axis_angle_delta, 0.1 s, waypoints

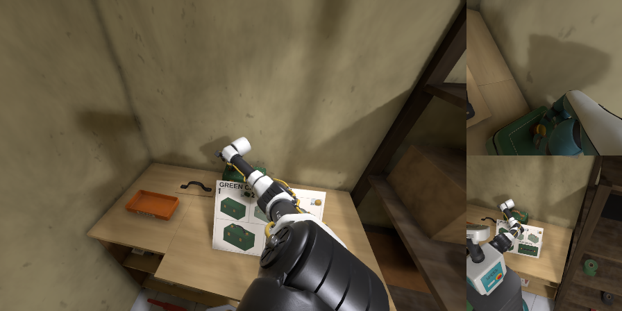R 474 -661 945, -1 0 -100, 81 -59 0, 5, tips 16 33 123, 16 62 125, 7 44 67, -10 40 59, -21 40 53. Base. Head -54 37. Camera 42 -79 1568, 47 -65 -60, -81 -58 0

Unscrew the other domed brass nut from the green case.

position: 0.1 0.0 0.0; rotation: 0.01 -0.04 1.00 11.6; gripper: 0.0; thumb: 0.1 1.0 -0.3; index: 0.2 -1.2 -0.4; middle: 0.0 0.0 -0.1; ring: 0.0 0.1 -0.1; little: 0.0 0.0 -0.1
base: -0.1 0.0 0.0
head: 0.4 0.0
